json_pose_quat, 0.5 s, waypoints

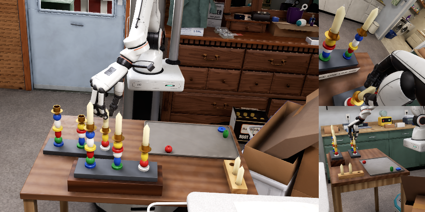R 655 -217 187, 2 -4 -100, 57 -82 5, 11, tips 21 50 176, 34 81 178, 8 83 178, -14 61 79, -31 60 72. Camera 1935 -219 874, -88 14 -45, 12 99 8
{"arm": {"position": [0.655, -0.217, 0.187], "rotation": [0.025, 0.954, 0.300, 0.004], "gripper": 0.011, "thumb": [0.021, 0.050, 0.176], "index": [0.034, 0.081, 0.178], "middle": [0.008, 0.083, 0.178], "ring": [-0.014, 0.061, 0.079], "little": [-0.031, 0.060, 0.072]}}

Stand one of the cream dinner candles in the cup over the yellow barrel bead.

{"arm": {"position": [0.655, -0.217, 0.196], "gripper": 0.016, "thumb": [0.020, 0.047, 0.177], "index": [0.034, 0.083, 0.178], "middle": [0.008, 0.086, 0.178], "ring": [-0.015, 0.060, 0.079], "little": [-0.031, 0.059, 0.073]}}
